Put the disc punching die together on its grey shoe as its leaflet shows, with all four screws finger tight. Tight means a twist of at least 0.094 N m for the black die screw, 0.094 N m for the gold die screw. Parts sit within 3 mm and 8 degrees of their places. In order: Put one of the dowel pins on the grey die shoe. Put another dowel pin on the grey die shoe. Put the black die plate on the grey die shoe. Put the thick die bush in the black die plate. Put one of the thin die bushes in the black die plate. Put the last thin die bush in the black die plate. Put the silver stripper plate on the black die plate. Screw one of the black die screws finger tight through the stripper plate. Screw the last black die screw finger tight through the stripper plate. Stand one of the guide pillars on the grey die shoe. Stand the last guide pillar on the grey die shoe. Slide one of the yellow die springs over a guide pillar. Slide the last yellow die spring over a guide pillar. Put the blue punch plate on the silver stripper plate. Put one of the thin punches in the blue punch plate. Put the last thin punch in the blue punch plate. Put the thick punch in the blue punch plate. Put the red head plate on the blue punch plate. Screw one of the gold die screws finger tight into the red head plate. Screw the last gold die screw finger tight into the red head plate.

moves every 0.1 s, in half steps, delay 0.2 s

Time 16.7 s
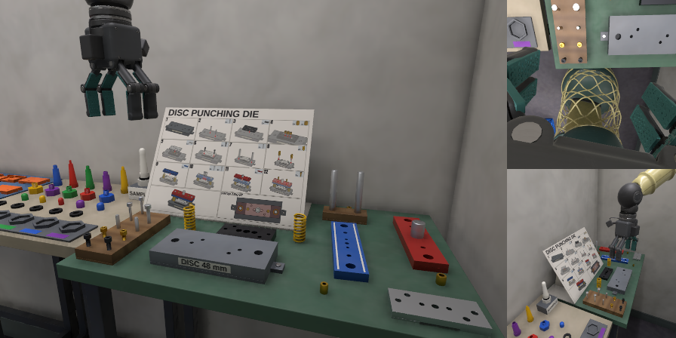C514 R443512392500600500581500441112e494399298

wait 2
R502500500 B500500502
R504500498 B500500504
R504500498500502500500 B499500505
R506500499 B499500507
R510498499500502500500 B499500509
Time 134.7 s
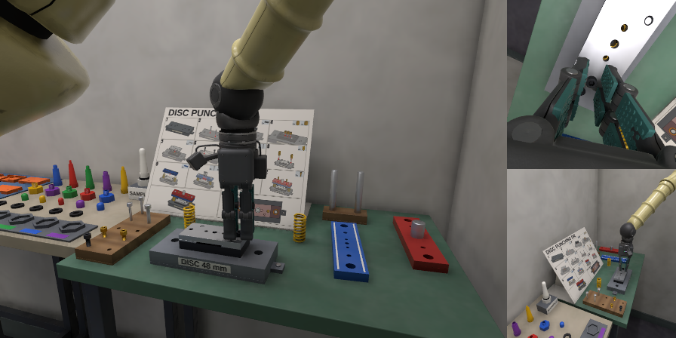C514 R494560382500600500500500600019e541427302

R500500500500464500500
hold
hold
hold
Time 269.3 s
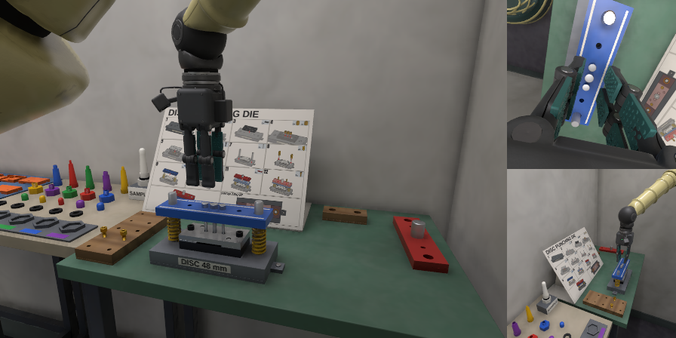C514 R479535387499600500531500595026e542426300

R498482500e497496494
R498490500e498498498
hold
hold
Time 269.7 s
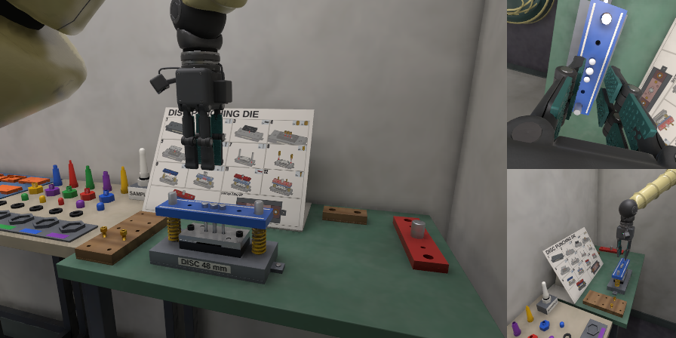C514 R479529387500600500531501595026e542425297

R500500500
hold
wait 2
R500500502
R506506505498506502500
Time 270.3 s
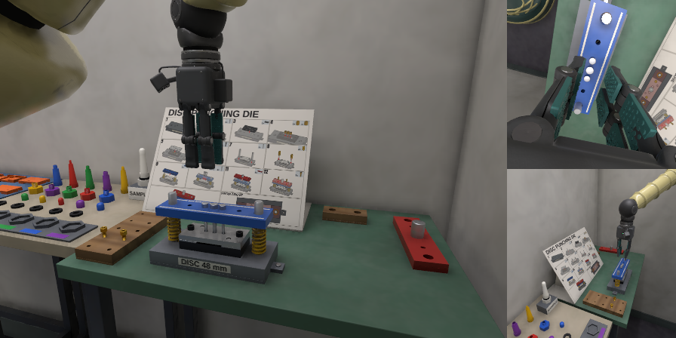C514 R479529387499600499531501595026e543425296

R519514512494514503500e495500510
R538526520491524505500e490496515
R553536528489534507500e490496519
R573544534489544507500e489498525
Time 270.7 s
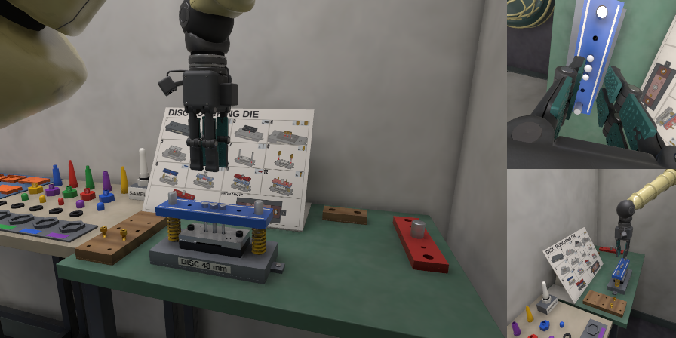C514 R482531389498600496537504593026e542425298

R591552536487550507500e487498527
R611556536487558507500e487496531
R631558536490564503500e484496532
R647558532492566497500e482496534
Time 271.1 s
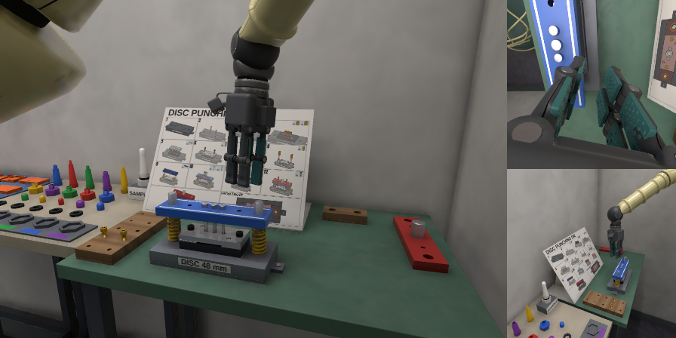C514 R500542396489599489566515574026e540425303

R660552524494568495500e480496534
R669542514497566492500e478494534
R672530507500562486500e478496534
R669520500502558484500e478496532
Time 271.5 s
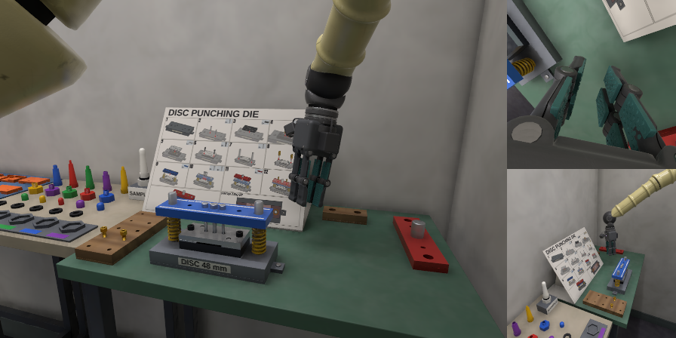C514 R533553402484598490593518532026e537425310

R657508495504552482500e481496528
R640498491504544482500e481496524
R614492488504534484500e483496522
R586490489504526486500e486496519
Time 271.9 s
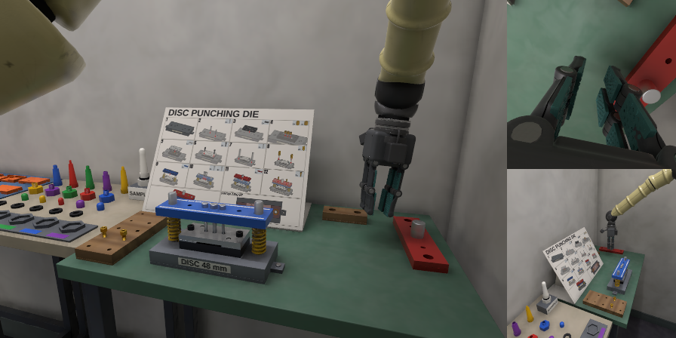C514 R568557401491600496599509491026e534425316

R555490492503516490500e489496513
R525494497503508494500
R504498498
R498498500
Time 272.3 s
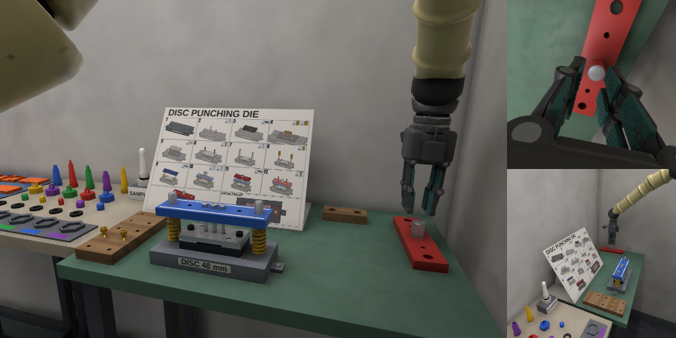C514 R585556399498600500597502474026e532425320

hold
hold
R498512500498500500540
R498526500498500500540
R498536500500500500540
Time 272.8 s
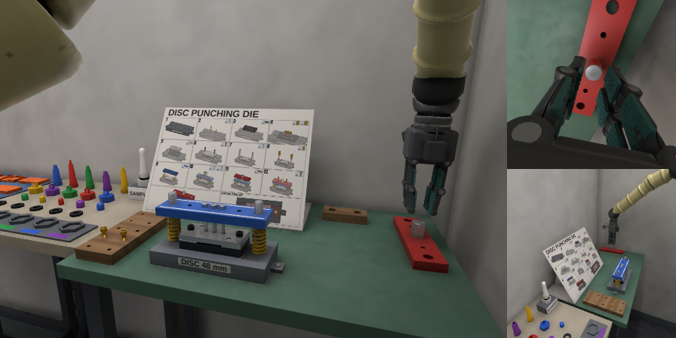C514 R586555399499600500597501474026e532425320

R500536498500500500536
R498524498
R498512500
hold
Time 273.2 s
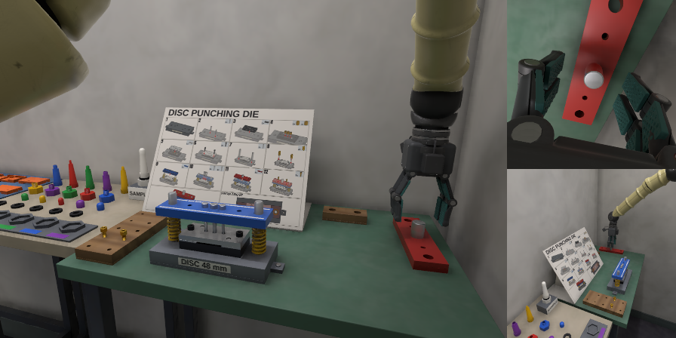C514 R586562399499600499597501474074e533428323

R498500500
hold
hold
R502506500502500498500
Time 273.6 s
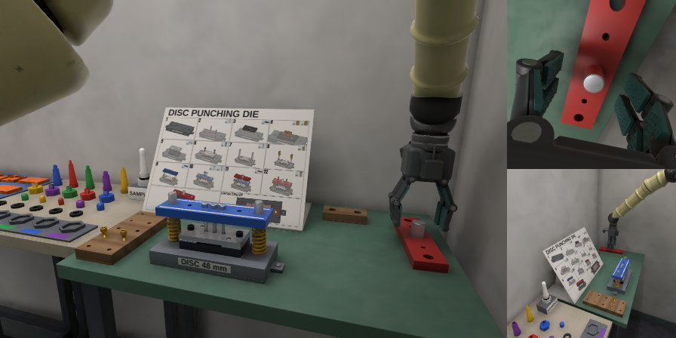C514 R586564399499600499597501474074e534429324

R504516500
R502530500502500498500
R500538500
R498536500
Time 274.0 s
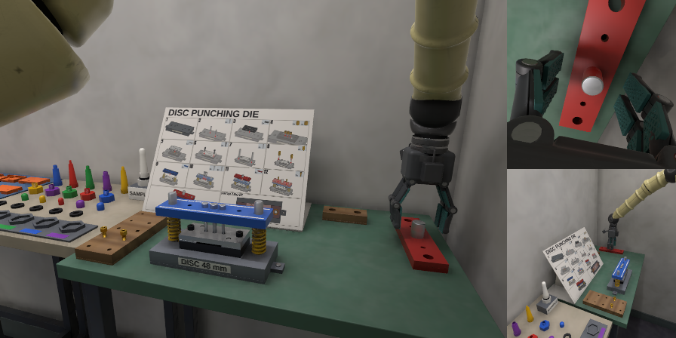C514 R586566399500600500597500474074e534430324

R498526500
R498514500
R498508498
hold
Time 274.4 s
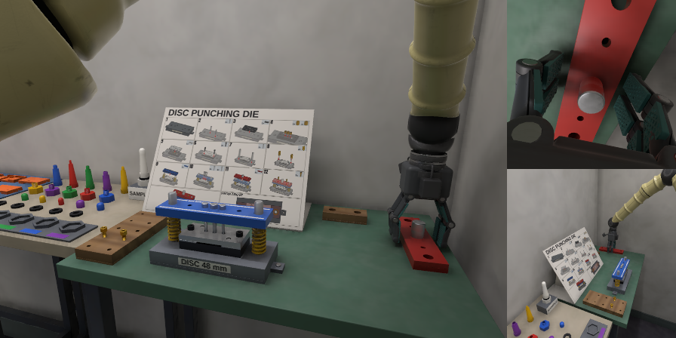C514 R586574399500600500597500474074e536433327

R498500500
hold
hold
R500498500500500500460
R500498500500500500460
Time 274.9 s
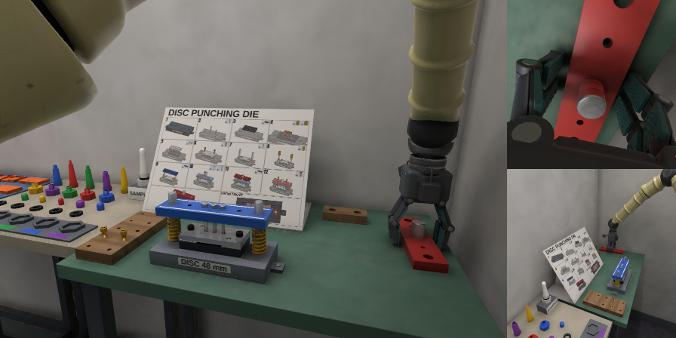C514 R586575399500600500597500474074e536434327

R498498500500500500460
R496500500500500500460
R498500500500500500490
R498500500500500500490
